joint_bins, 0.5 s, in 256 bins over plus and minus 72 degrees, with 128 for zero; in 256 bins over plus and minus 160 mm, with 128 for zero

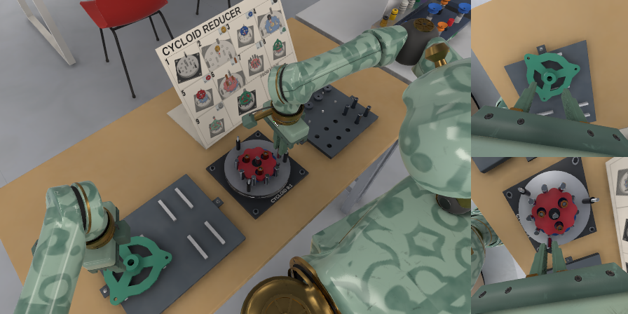R joints 105 13 -91 104 128 -108 32, 423 3 109, 0 0 -100, 100 5 0, 11. L joints 103 93 -88 125 -126 116 66, 357 430 116, 1 0 -100, 96 -29 0, 50. Torso joints 271. Base. Camera 66 308 754, 50 -25 -83, -48 -88 -2

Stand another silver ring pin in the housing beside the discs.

127 128 128 128 126 129 128 18 128 128 128 128 128 128 128 116 128 128 128 128
